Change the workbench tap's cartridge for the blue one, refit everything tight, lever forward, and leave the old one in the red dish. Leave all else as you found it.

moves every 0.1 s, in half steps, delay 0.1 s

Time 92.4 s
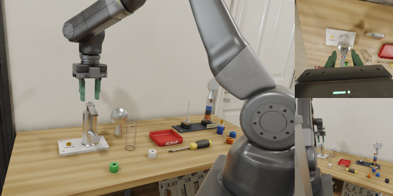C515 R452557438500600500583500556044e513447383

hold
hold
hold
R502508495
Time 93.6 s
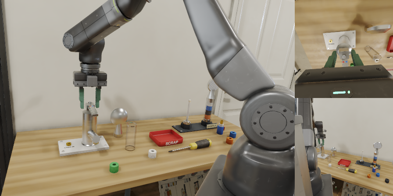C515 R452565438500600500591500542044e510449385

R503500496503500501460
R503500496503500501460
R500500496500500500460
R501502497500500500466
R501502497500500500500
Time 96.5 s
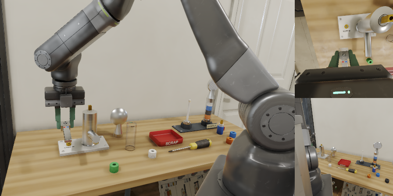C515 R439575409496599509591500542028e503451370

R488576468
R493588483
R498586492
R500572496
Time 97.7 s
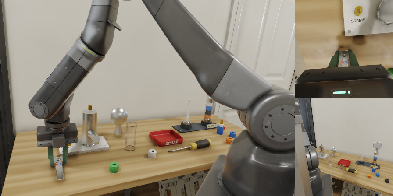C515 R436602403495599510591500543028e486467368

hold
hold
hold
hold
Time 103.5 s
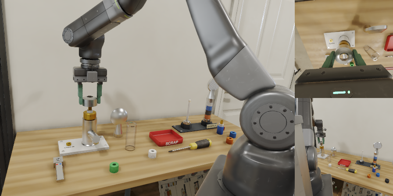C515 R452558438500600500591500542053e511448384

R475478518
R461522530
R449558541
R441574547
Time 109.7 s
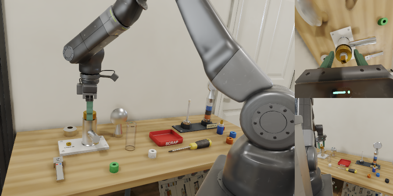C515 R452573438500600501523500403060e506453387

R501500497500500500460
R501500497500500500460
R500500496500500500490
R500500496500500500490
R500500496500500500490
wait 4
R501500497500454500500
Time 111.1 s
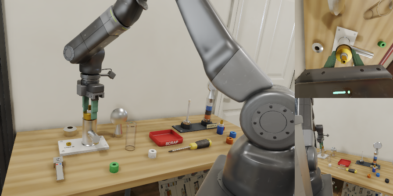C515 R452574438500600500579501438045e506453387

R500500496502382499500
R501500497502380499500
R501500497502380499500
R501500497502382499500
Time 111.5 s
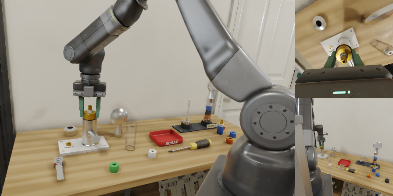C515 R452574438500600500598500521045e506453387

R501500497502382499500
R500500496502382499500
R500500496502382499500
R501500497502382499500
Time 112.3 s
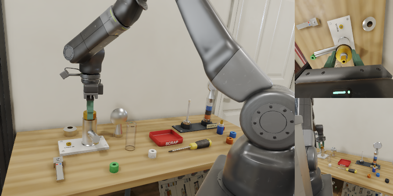C515 R452573438500600500461500592045e506453387

R501500497503382501500
R501500497503382501500
R500500496503382501500
R500500496503382501500
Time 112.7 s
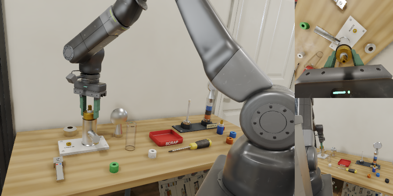C515 R452573438500600500404500529045e506453387

R500500496503390501515
R501500497501432502500
R501500497501476502500
hold
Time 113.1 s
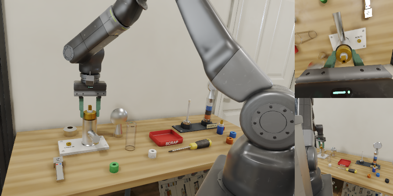C515 R452573438500600500406500467045e506453387

hold
hold
R500500496500508500500
R500500496500548500500
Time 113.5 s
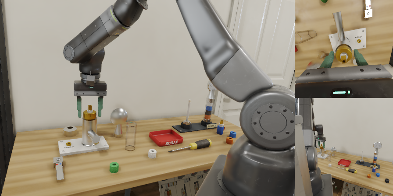C515 R452573438500600500406500467060e506453387

R501502497500590500500
R501502497500612500500
R501500497500618500500
R502500495500618500500
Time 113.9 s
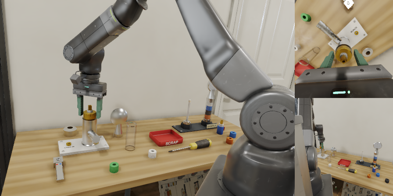C515 R452573438500600500405500532060e506453387

R503500496500618500500
R501502497501618502500
R501502497501618502500
R500500496500618500500
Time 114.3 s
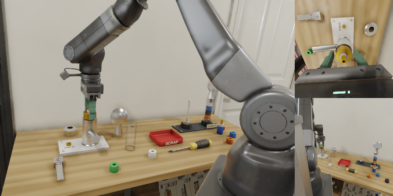C515 R452573438499600501464499593060e506453387

R500500496500620500500
R501502497500620500500
R503502496500618500500
R501500497500618500500
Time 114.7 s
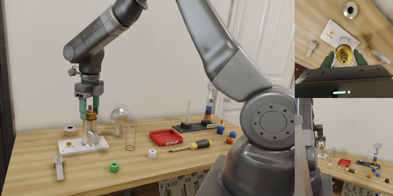C515 R452573438500600501549499587060e506453387

R500500496501618502500
R501500497501618502500
R503500496499618503500
R501502497498618501500
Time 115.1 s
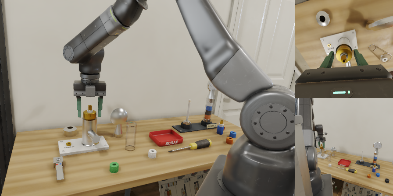C515 R452573438500600501598500518060e506453387

R501502497500618500500
R500500496500618500500
R502500495501618502500
R501500497501618502500
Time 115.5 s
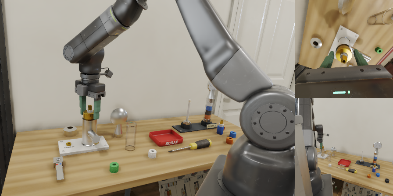C515 R452573438500600500576500435060e506453387

R501500497500610500460
R501502497500568500460
R501502497500524500460
R501500497500504500460
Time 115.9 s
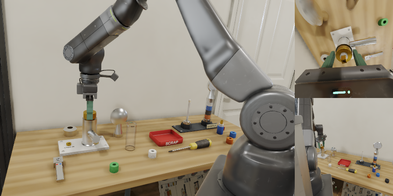C515 R452573438500600500524500403046e506453387

R501500497500500500490
R501500497500500500490
R501500497500500500490
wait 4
R501500497500452500500
R501500497500404500500
R501500497500384500500
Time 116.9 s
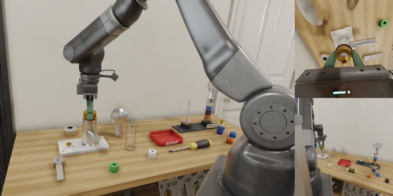C515 R452573438500600500536500407046e506453387

R501500497502382499500
R501500497502382499500
R501500497500382500500
R501500497500382500500
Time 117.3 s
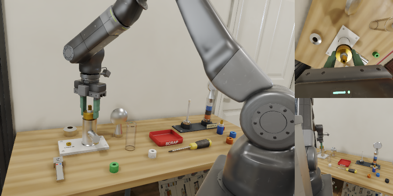C515 R452573438500600500594500467046e506453387

R501500497502380499500
R501500497502380499500
R501500497502382499500
R501500497502382499500
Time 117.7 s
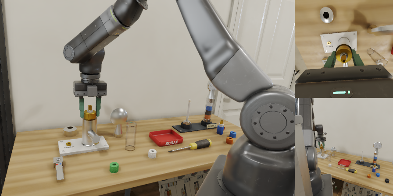C515 R452573438500600500585500552046e506453387

R501500497502382499500
R501500497502382499500
R501500497502382499500
R501500497502380499500
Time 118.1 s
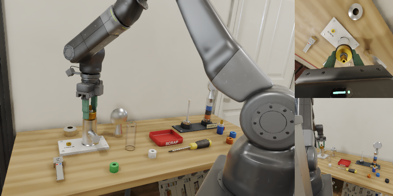C515 R452573438500600500515500599046e506453387

R501500497502380499500
R501500497502382499500
R500500496503382501500
R500500496503382501500
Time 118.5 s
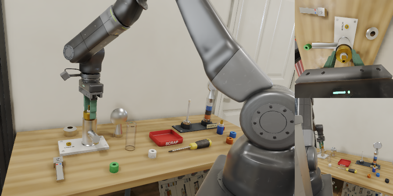C515 R452573438500600500433500574046e506453387

R500500496503382501500
R501500497503382501500
R501500497500392500514
R500500496500432500500
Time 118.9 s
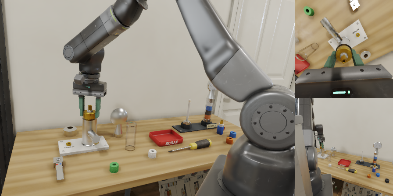C515 R452573438500600501400500496046e506453387

hold
hold
R501500497500508500500
R501500497500546500500
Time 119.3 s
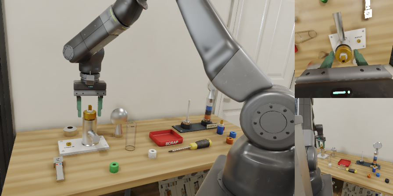C515 R452573438500600500406500467060e506453387

R503502496501590502500
R503502496501612502500
R501500497500618500500
R501500497500620500500
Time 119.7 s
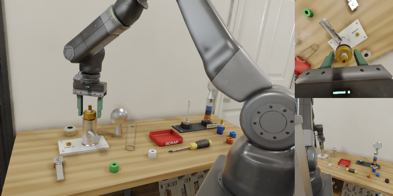C515 R452573438499600501402499521060e507453387

R501502497500618500500
R500502496500618500500
R500500496500618500500
R501500497500618500500
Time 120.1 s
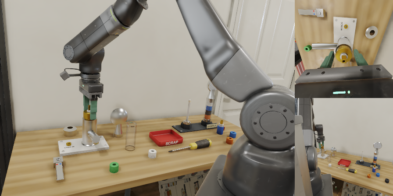C515 R452573438500600501454499589060e506453387

R501500497501618502500
R503502496501620502500
R502500495500620500500
R501500497498618501500
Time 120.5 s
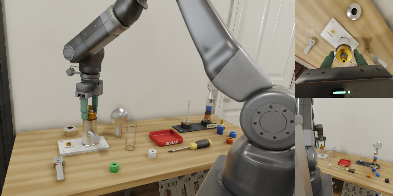C515 R452573438500600501539499592060e506453387

R501502497499618503500
R501502497500618500500
R500500496500618500500
R500500496500618500500
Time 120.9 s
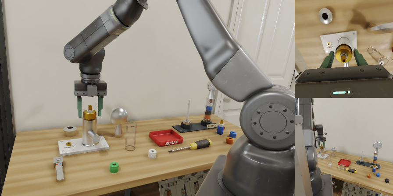C515 R452573438500600500596500528060e506453387

R503500496501618502500
R501502497501618502500
R501500497500618500500
R501500497500618500500
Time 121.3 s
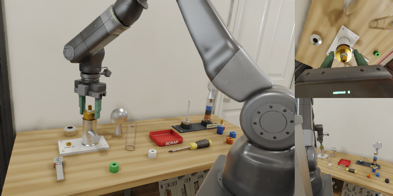C515 R452573438500600501583501444060e506453387

R501500497501610502460
R500502496501568502460
R502502495500524500460
hold
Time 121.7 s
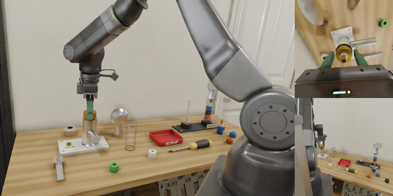C515 R452573438500600501525501403060e506453387

R501500497500500500460
R501500497500500500490
R501500497500500500490
R501500497500500500490
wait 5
R501500497500452500500
R501500497500404500500
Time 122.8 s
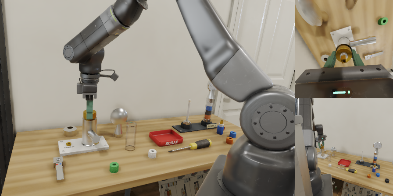C515 R452573438500600501523501403046e506453387

R501500497500386500500
R501500497502384499500
R501500497502382499500
R501500497502380499500
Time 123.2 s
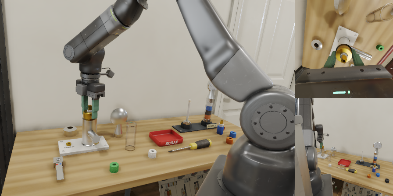C515 R452573438499600500585501447046e506453387

R501500497502380499500
R501500497502382499500
R501500497502382499500
R501500497502382499500
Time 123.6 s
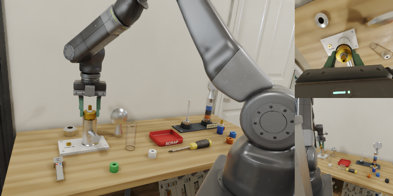C515 R452573438499600500595501532046e507453387

R501500497502382499500
R501500497502380499500
R501500497502380499500
R501500497504382498500
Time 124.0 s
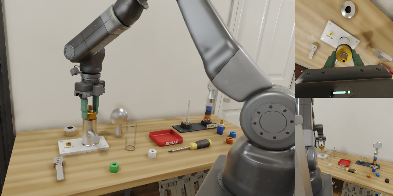C515 R452573438499600500536501593046e507453387

R501500497504382498500
R500500496502382499500
R500500496503382501500
R500500496503380501500
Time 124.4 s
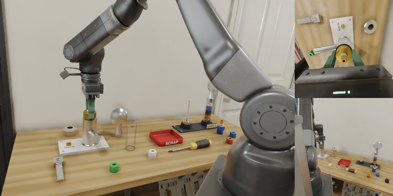C515 R452573438500600500451500587046e506453387

R500500496503380501500
R500500496503382501500
R500500496500384500500
R500500496500392500514
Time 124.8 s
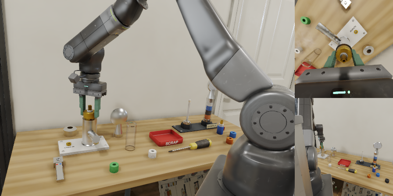C515 R452573438500600501402500518046e506453387

R500500496500432500500
R500500496500474500500
hold
R503502496500508500500
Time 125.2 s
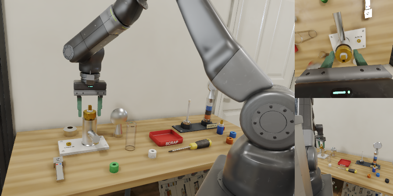C515 R452573438500600500406500466060e506453387

R503502496500548500500
R501500497501592502500
R501500497501614502500
R501500497500618500500
